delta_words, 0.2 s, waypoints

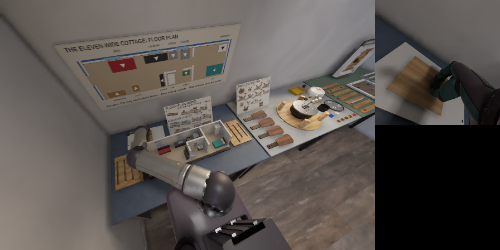R -368 912 614, 0 100 0, -29 0 96, 18, tips 16 29 125, 22 63 128, 4 60 128, -10 40 66, -21 39 60. Base. Camera 943, 0 78 62, 100 0 0

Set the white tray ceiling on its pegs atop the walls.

R up 62 away 1 close 15t500515496i499492498m501491496l500500500 B500500500
